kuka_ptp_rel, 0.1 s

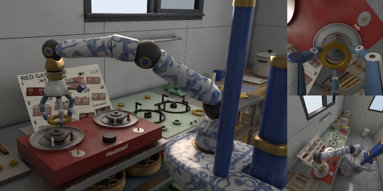R joints -60 51 -32 51 25 85 -63, 471 427 160, -2 -2 -100, -15 99 -1, 82, tips 0 -49 147, 43 25 147, -42 25 147. Torso joints 464. Base. Camera -426 914 576, 66 -69 -31, -71 -70 4

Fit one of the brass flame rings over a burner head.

PTP_REL {A1 0.02, A2 0.83, A3 0.36, A4 -0.04, A5 0.08, A6 -0.83, A7 0.20}
GRIP(66.8)
